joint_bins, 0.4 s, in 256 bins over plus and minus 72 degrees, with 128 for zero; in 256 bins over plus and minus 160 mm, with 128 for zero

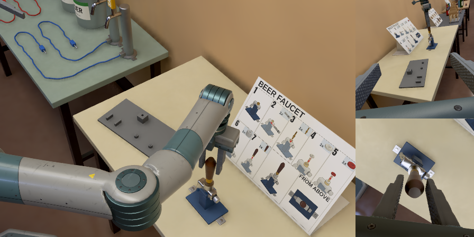R joints 97 54 -101 83 -85 85 1, 661 -440 207, 0 0 -100, 46 -89 0, 41. L joints -22 50 43 125 129 -69 122, 408 356 329, 43 -89 -16, -90 -42 -9, 128. Torso joints 806. Base. Camera 143 -991 1209, 40 55 -73, 81 -59 0

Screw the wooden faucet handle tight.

128 128 128 128 128 128 50 82 128 128 128 128 128 128 128 255 128 128 128 128
